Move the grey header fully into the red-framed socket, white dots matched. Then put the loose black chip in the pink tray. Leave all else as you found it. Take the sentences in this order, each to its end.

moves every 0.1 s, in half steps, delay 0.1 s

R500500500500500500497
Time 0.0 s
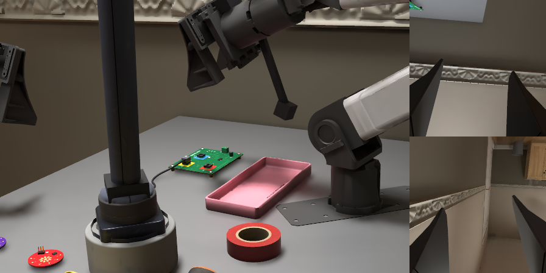C517 R497550484430538561444524421075 L429559471551539577419492558075

R497500500497504500500
R494500501496512502495
R492502501490520503500
R490506500486528502494
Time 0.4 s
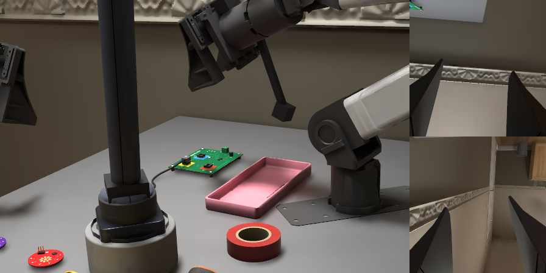C517 R496551484434540564439522424067 L429559471551539576419492558075

R488506499485534503500
R490506497485536503494
R490506497485536503500
R490508497485534503495
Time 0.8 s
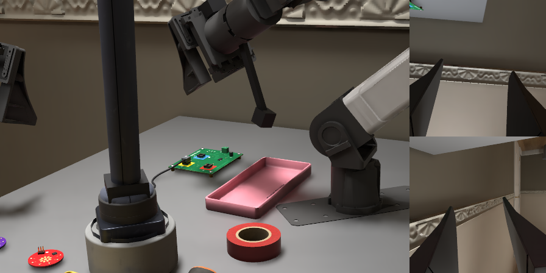C517 R494554484449546573423513438055 L429559471551539577419492558075

R490510497485534503500
R490510497485536503494
R490510497485536503500
R490510497485536503494
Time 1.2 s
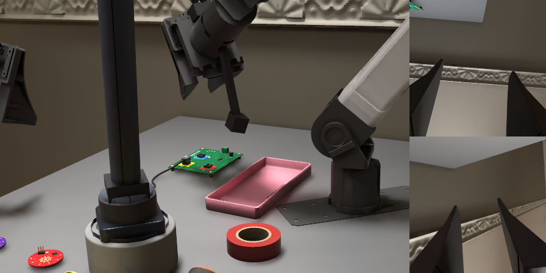C517 R493557483465554577411506456044 L429559471551539577419492558075

R490510497485536503500
R488510496485536503495
R488510496485536503500
R488510496485536503494
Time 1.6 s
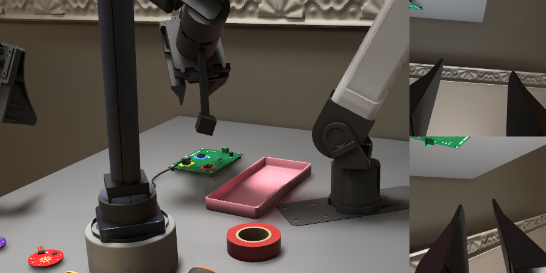C517 R491560483482562577403500477033 L429559471551539577419492558075

R490512497483536502500
R490516497480536502495
R491516495480538502500
R491514495482538504500
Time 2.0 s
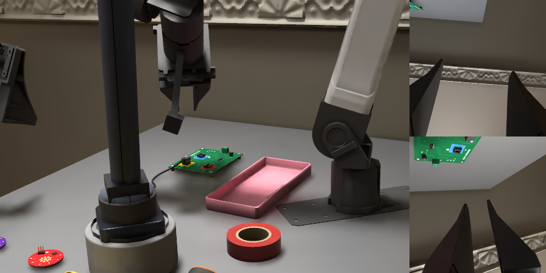C517 R489563481498571571400497500022 L429559471551539577419492558075

R491514495482538504500
R492516494482538504500
R491518493480538502500
R489518491480538502500
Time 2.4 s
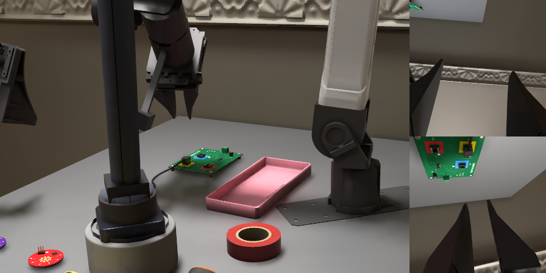C517 R488566480512578561403496524022 L429559471551539577419492558075

R488520493482538504500
R488520493482536504500
R489520494483534502500
R488520496484532500500
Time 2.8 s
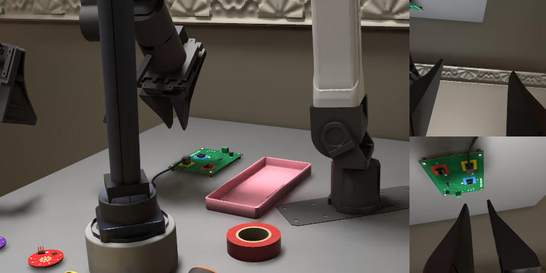C517 R486570479523585548411499545022 L429559471551539577419492558075

R492526497489524501500
R498534499493514499500
R503530500
hold
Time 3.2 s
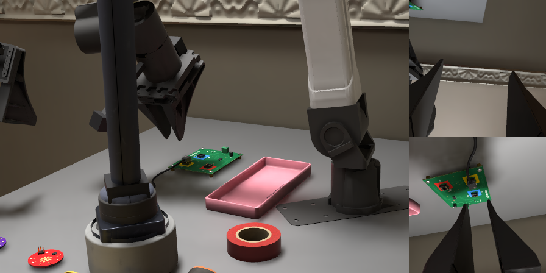C517 R485574479527587542416500554022 L429559471551539577419492558075

hold
R504512498
hold
R506510502497502500500
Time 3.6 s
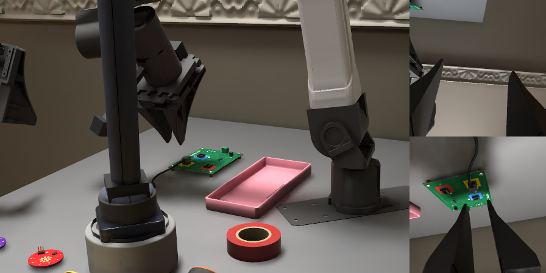C517 R485575478527587542416501554022 L429559471551539577419492558075

R506508505498498503500
R511514509496496505500
R516520512495494506500
R516522515495496506500
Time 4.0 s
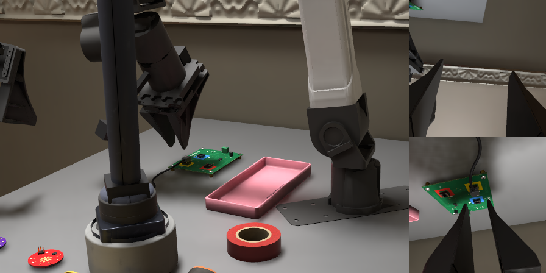C517 R487578480526588541415501552022 L429559471551539577419492558075

R514522514495496506500
R511524509
R510526503496498499500
R506520499
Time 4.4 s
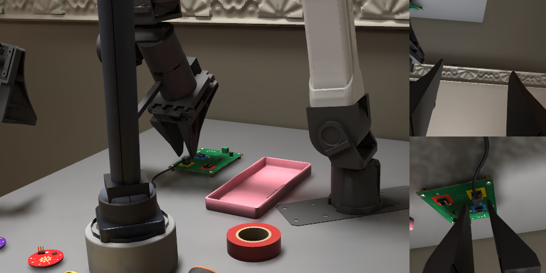C517 R489583482523589539414500551022 L429559471551539577419492558075

hold
hold
R507510498498500496500
hold
R507510498497500498478
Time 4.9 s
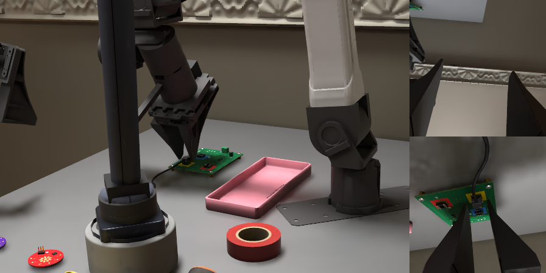C517 R489583482523589539414500550022 L429559471551539577419492558075

R506508499
hold
hold
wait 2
R503500500500500500510
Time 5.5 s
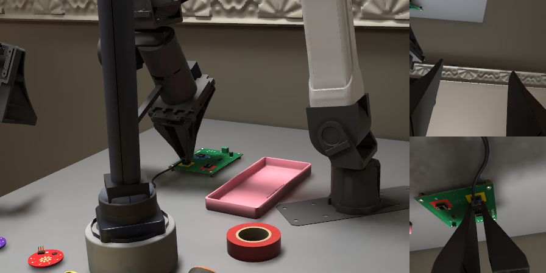C517 R489583482523589539414500550010 L429559471551539577419492558075

R500494500500500503505
R500492500
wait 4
R499492502500500503500
R499492502502500504500
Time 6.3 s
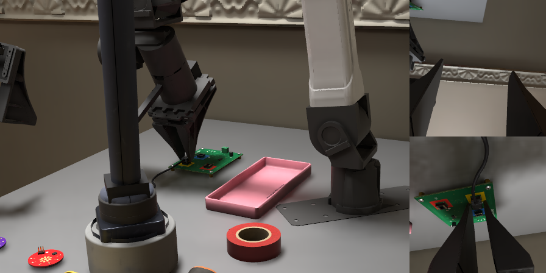C517 R489583482523589539414500550015 L429559471551539577419492558075

hold
hold
hold
R500496500500500500485
hold
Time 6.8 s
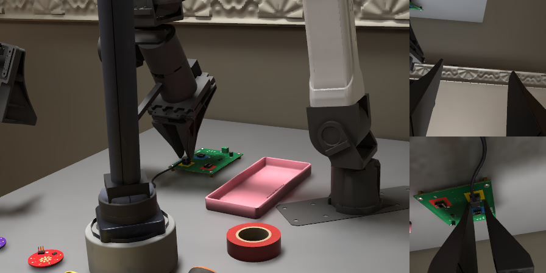C517 R488582482522589540414499550015 L429559471551539577419492558075

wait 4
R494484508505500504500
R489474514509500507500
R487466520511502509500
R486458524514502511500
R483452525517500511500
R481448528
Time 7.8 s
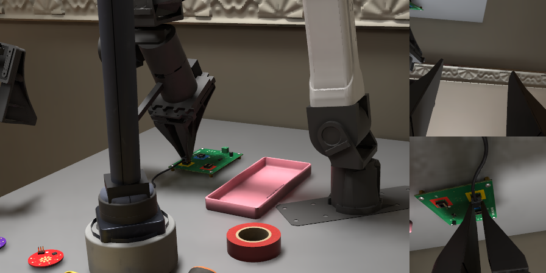C517 R489582482522589540414499550009 L429559471551539577419492558075

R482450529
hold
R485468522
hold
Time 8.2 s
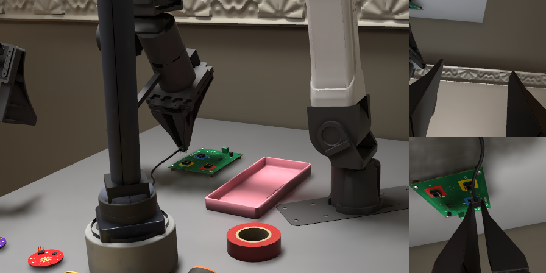C517 R487577484520588543414495550009 L429559471551539577419492558075

hold
hold
R505494497502500504500
R516500482499500502500
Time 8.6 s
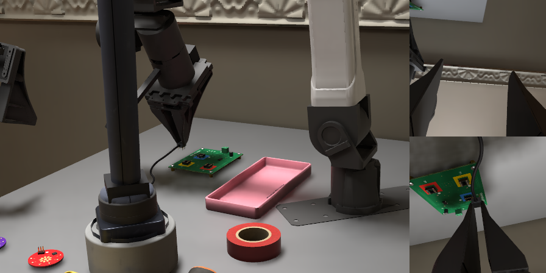C517 R487577484519588544414494550009 L429559471551539577419492558075

R531506474496502502500
R536510470496502499500
R534512470496500502500
R528510474
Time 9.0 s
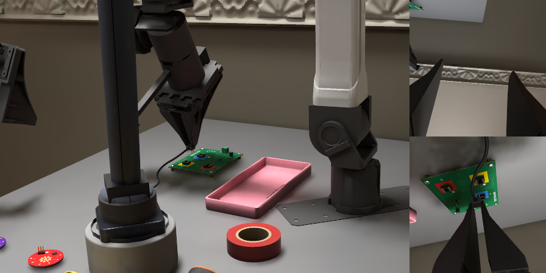C517 R493578479520589542414495551009 L429559471551539577419492558075

R520506480498500503500
R514504486
hold
R503502492
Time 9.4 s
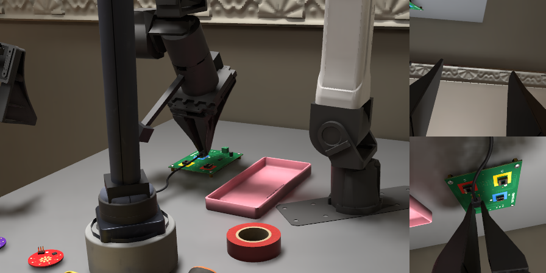C517 R496579477519589541414495550009 L429559471551539577419492558075

hold
hold
R502506494496500499500
R505510491494500495500
R505512491
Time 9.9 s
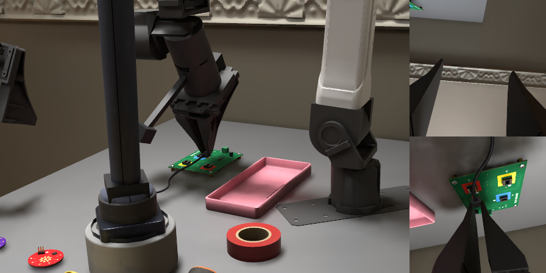C517 R496580477519589540414496550009 L429559471551539577419492558075

R505510494
R504508495495500496500
R505510494
R502510494495500496500
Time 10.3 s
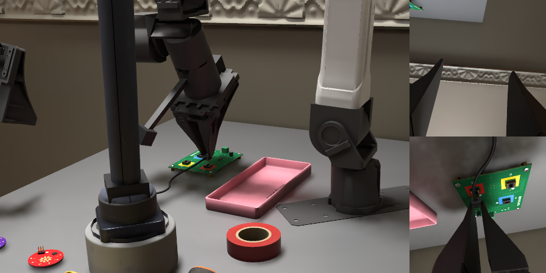C517 R497581476521590539414499551009 L429559471551539577419492558075

hold
R503508492495500496500
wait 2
R506516492494500495500
R511524489
R515532481491500493500
R520540478486500492500
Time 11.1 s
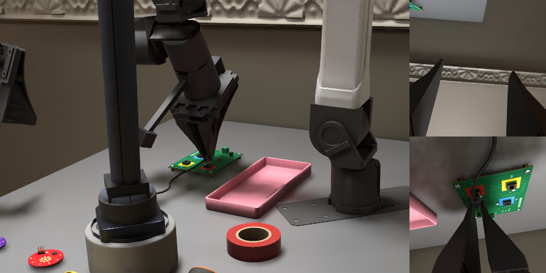C517 R497581476521589539414499550009 L429559471551539577419492558075

R523542475485500490500
R525546471483500489500
R526548470481502488500
R529550467
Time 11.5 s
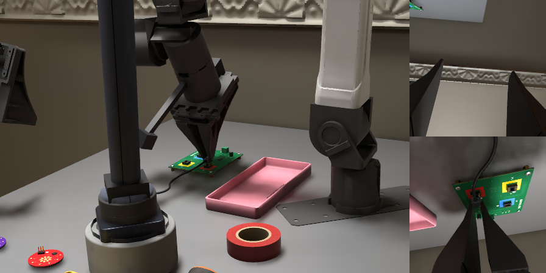C517 R497582476521590539414499550009 L429559471551539577419492558075

R531550464480502487500
R534552460478502485500
R536550457477502484500
R537554456475502483500
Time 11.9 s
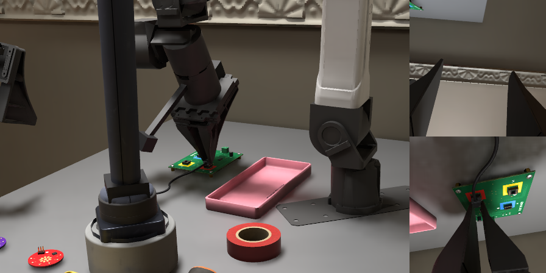C517 R497582476522589540414499550009 L429559471551539577419492558075

R542556454474502482500
hold
R530542465480502487500
R518526481489502491500
R504504495498500499500
R491484508505500504500
R488480509506502505500
R487480510
hold
hold
R493490505503500502500
R500496500500500500511
R501498498
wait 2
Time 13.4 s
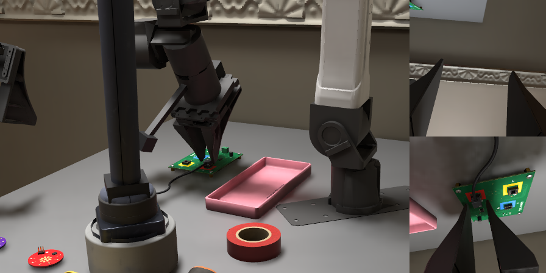C517 R497582476522589540414499550020 L429559471551539577419492558075

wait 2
R496472499502498501500
R490446500502494501500
R478436503506482505500
R472446503508468506500
R474468500508460503500
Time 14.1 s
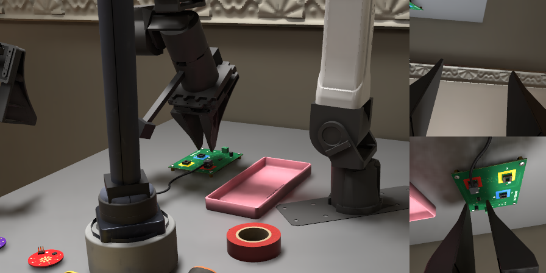C517 R495575476518589542411497545020 L429559471551539577419492558075

R478484498506458502500
R472492496505456504500
R472498493505456504503
R473500492503456502500
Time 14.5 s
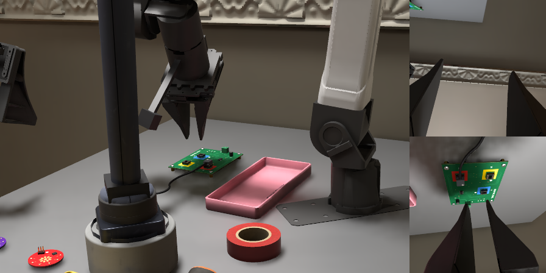C517 R490572476505588548402495519020 L429559471551539577419492558075

R473500492503456502500
R472498493505456504500
R471500495505456504500
R471500495505456504500
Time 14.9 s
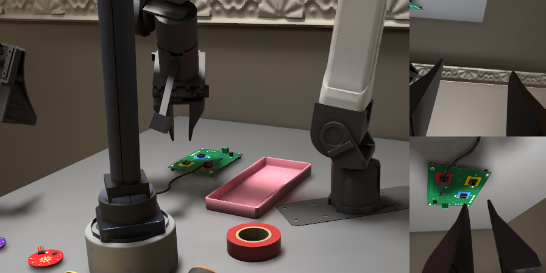C517 R485572476489586550401494489023 L429559471551539577419492558075

R471500495505456504500
R472498493505456504500
R474498495505456504500
R474500497505456504500
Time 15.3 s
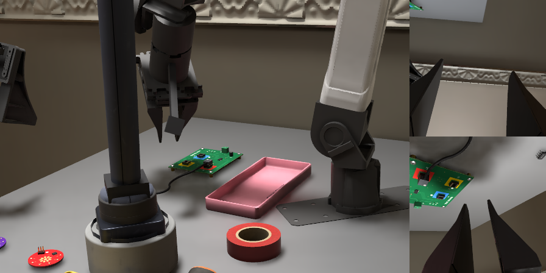C517 R480572476474584547408493462023 L429559471551539577419492558075

R476502499505458504500
R476506499506460502500
R476510499504460501503
R476510499503458500500
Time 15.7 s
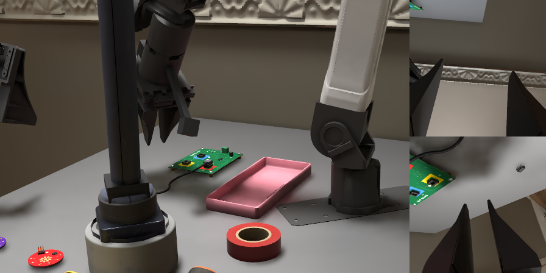C517 R475572475463583542419494441023 L429559471551539577419492558075

R476510499503458500500
R473502499506458502500
R469494501506458505500
R469494501506458505500
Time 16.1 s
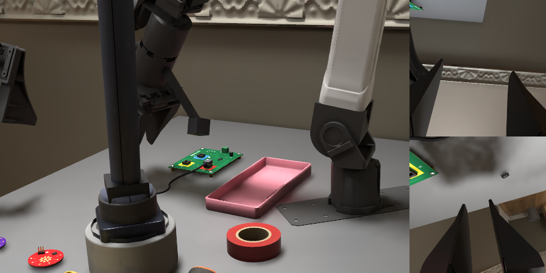C517 R470573475451581533438495422026 L429559471551539577419492558075

R468498502505458504500
R466496501506460505500
R463494501506460505500
R464496500506458505500
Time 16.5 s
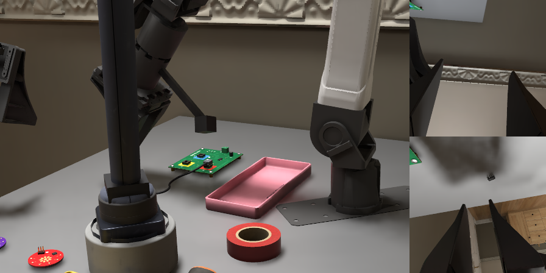C517 R466573474443579521461497408026 L429559471551539577419492558075

R466498501506460505500
R472502501505464507500
R474508500503468505500
R486522502502480501500
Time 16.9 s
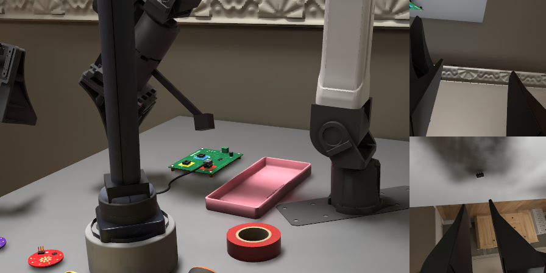C517 R461574473438578509485499401026 L429559471551539577419492558075

R496534499501490498500
R500528500500496500500
hold
hold
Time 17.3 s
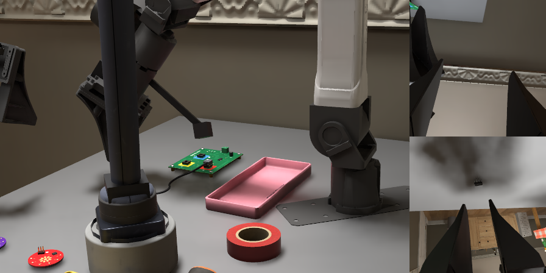C517 R460578473437577505491500400026 L429559471551539577419492558075

hold
R501520496500500497500
R496528492
R495536493
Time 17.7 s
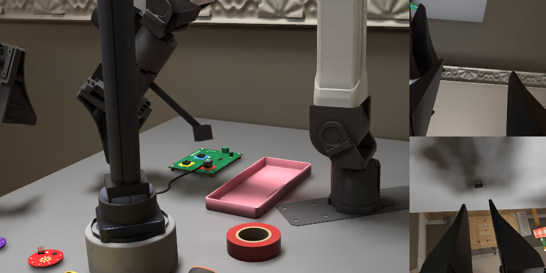C517 R460579473437578505491500400026 L429559471551539577419492558075

R493536492501500498500
R498532493
R501526496
R502518497
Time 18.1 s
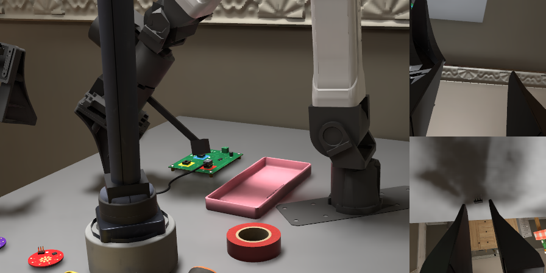C517 R459584472437578506492501400026 L429559471551539577419492558075

hold
hold
R502510497500500497481
hold
R502510497
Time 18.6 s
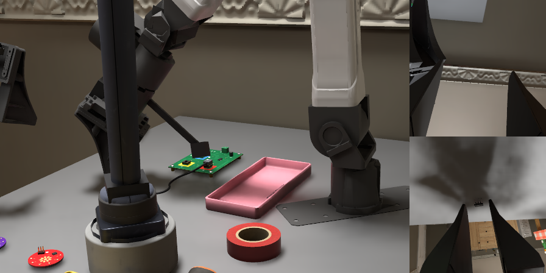C517 R459584472437578506492501400011 L429559471551539577419492558075

hold
hold
R502510497498500499497
hold
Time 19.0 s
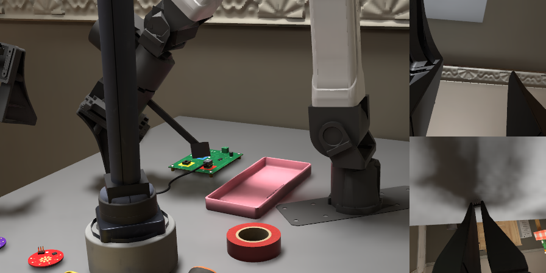C517 R458584472437577506491501400008 L429559471551539577419492558075

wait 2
R500476497500500500500
R501444498502498501500
R519416495503490502500
R541408489505480504500
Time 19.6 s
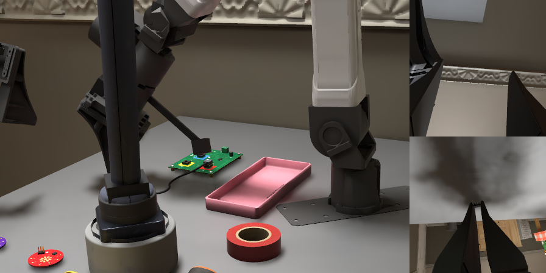C517 R460580472438579505492500400008 L429559471551539577419492558075

R569436478504470498500
R585472473502466494500
R594498468502464491500
R598506466503464490500
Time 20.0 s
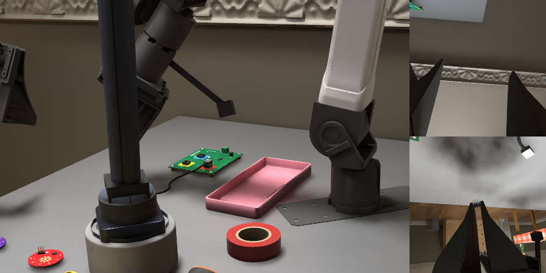C517 R472570468440580495511503401008 L429559471551539576419492558075

R601504465503462490500
R600500467502462491500
R600500464502462491500
R599502461502462491500
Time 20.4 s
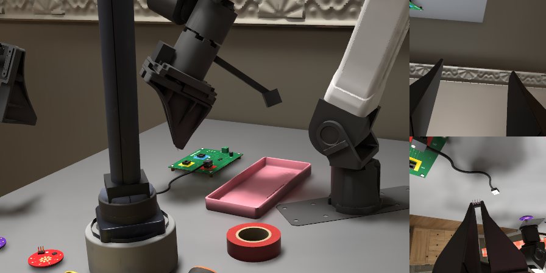C517 R492570461448584483538504407008 L429559471551539577419492558075

R601504460502462491500
R600508464503462492500
R585522473505468491500
R568538482505476491500
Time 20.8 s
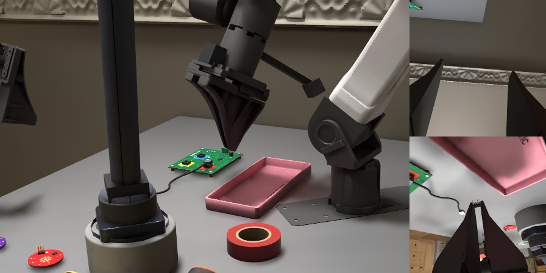C517 R510572454458587474559504419008 L429559471551539577419492558075

R540546491501486493500
R520544498
R507530501
hold
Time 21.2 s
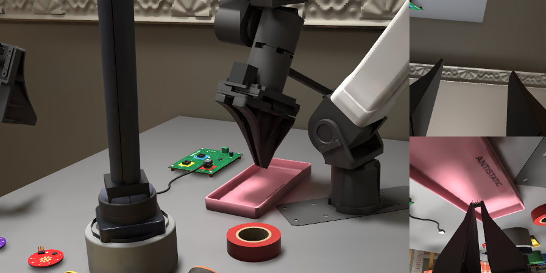C517 R514578453463588472563503423008 L429559471551539577419492558075

hold
hold
R500510500497500500500
R498516499498500503500
R498520499
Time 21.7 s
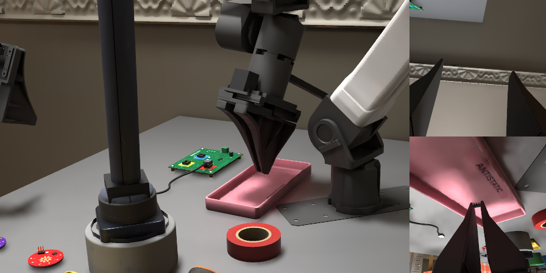C517 R514579453462588472563502423008 L429559471551539577419492558075

R497522498
R498522499
R498520499
R500516497
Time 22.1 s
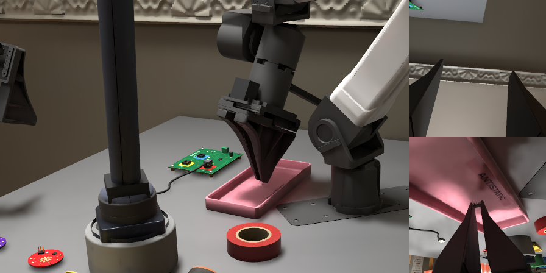C517 R514583453462588472563503423008 L429559471551539577419492558075

R500512497
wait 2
R498502499
R497498500502500501512
hold
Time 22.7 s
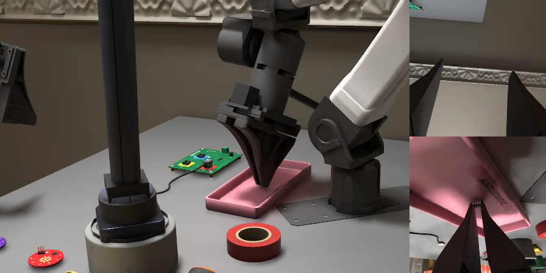C517 R514584453462588472563503423008 L429559471551539577419492558075

hold
hold
R498496503
R498480503500500503500
R496460505502500504500
